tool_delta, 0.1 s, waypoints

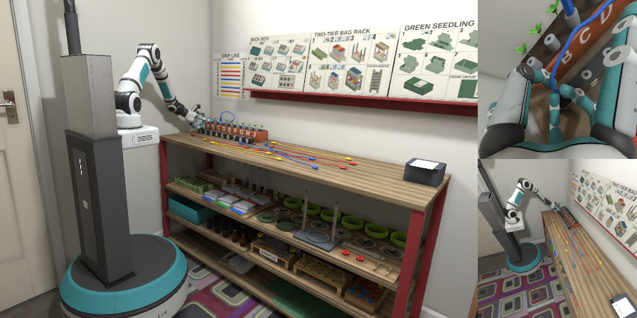R -231 332 2048, 73 54 42, -47 84 -26, 8, tips 0 -16 134, 112 -36 130, 10 3 128, -9 4 128, -112 -37 130. Base. Camera 1173, 1 27 96, 100 -2 0

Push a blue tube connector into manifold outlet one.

R501508506500501498514t500501498i502499497m498517509r501517509l500500499 B500500500
